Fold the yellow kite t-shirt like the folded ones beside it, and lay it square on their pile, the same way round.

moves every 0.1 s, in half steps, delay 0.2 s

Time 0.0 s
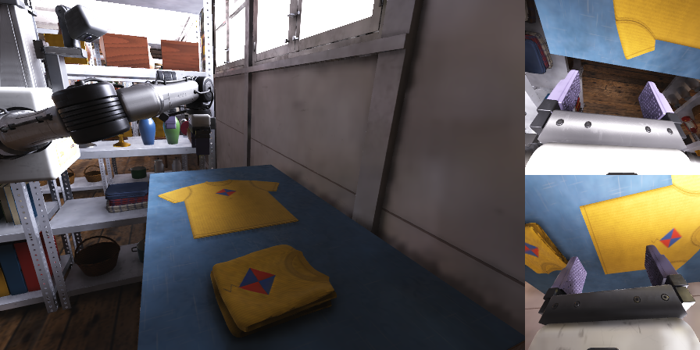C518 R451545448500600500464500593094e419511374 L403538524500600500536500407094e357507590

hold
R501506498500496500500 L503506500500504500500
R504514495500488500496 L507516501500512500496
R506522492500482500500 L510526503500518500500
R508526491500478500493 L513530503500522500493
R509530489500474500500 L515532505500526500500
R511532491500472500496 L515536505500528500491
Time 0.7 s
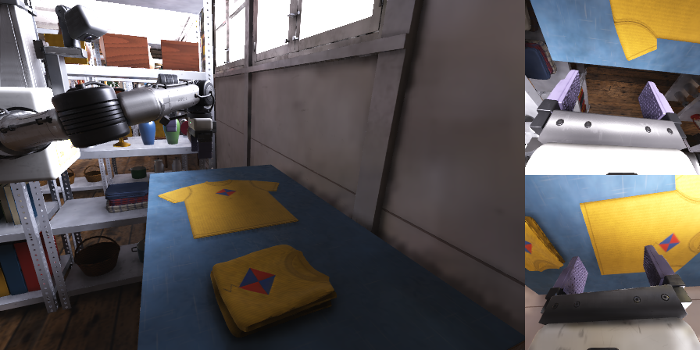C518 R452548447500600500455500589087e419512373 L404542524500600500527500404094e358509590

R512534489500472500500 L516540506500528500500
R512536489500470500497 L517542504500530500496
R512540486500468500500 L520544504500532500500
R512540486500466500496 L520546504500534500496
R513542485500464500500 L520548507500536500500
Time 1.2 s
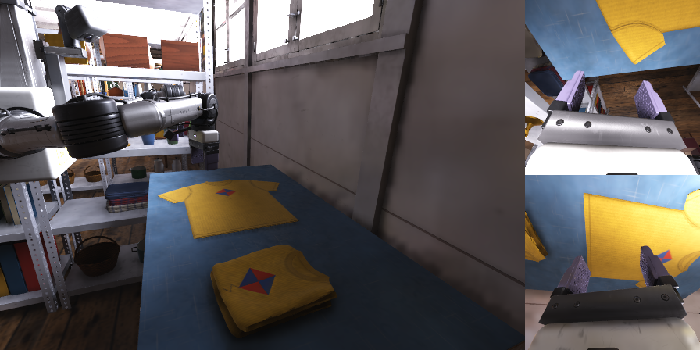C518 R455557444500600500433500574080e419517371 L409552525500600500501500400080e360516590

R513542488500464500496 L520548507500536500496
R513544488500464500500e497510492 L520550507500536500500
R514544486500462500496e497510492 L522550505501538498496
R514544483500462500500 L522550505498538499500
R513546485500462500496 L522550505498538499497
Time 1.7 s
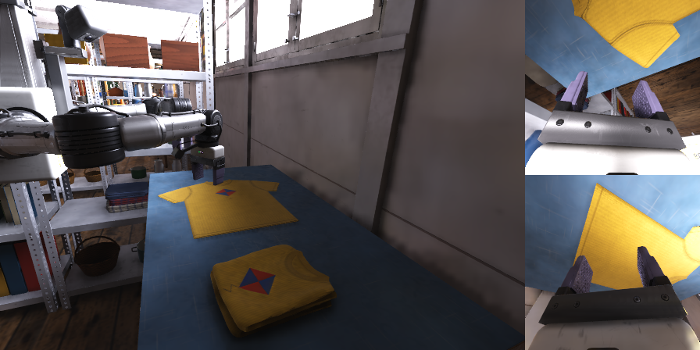C518 R458568441500600500412500548068e419522369 L414565527499600500469500405068e362525589

R514544486501464498500 L520550507500538500500
R514544486500464500497 L522548505501536498496e505520494
R514542486500464500500 L522548505500536500500e505518494
R513542488500464500496 L520548507500536500497
R512542486500466500500 L519546506500534500500
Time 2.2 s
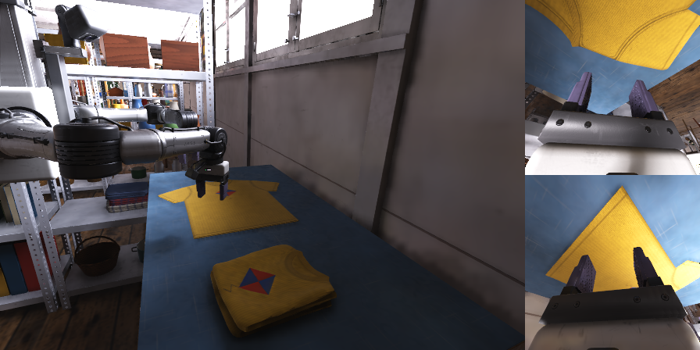C518 R462580437500600500401500516061e419527368 L420578528500600500438500421061e363532588

R512540486500468500497 L519544506500532500497
R510536488501468498500 L519542506501532498500
R511534491501470498500 L517540504501530498497
R511532491498472499500 L515536505500528500500
R509530489498474499496 L515534505500526500500
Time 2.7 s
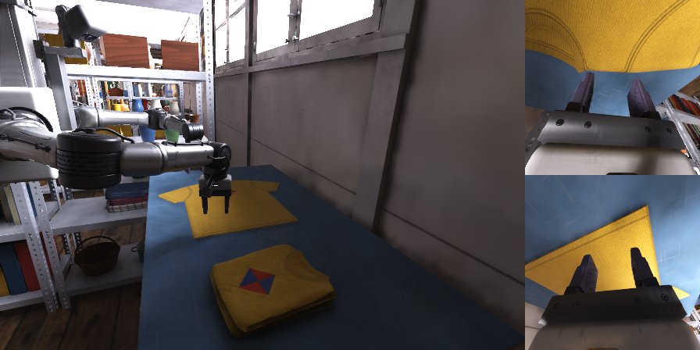C518 R465591433500600500401500485054e419532368 L425590530500600500417500444052e365538586

R508526491500478500500 L513530503500522500500
R508524491500482500500 L512526502500520500500
R505516494500486500500 L509518502498514499500
hold
hold
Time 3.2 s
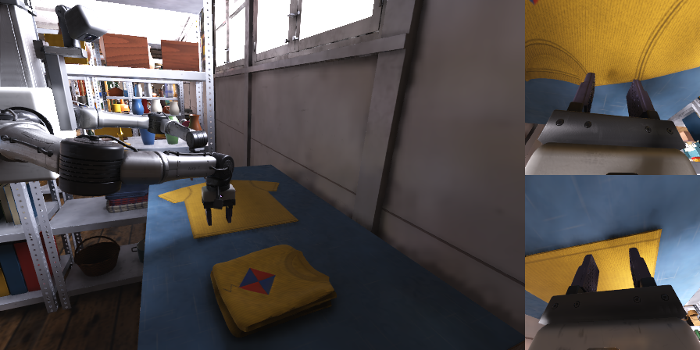C518 R468598431500600500406500465050e419535368 L428598531500600500407500463052e367542583

hold
R500502500 L500502500
R499508502 L500508500
R499516502 L498516499
R497522503e503500505 L498522499
R499526504 L498526499
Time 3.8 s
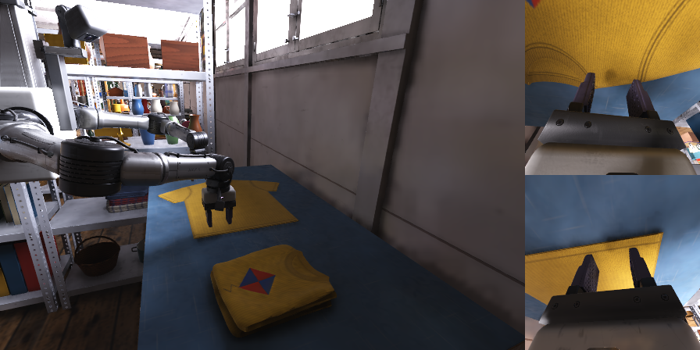C518 R468599431500600500407500464050e419535368 L429599531500600500407500464052e366543583

R499522504 L500524500
R499520502 L500520500
R500512500
R500504500
L500500500
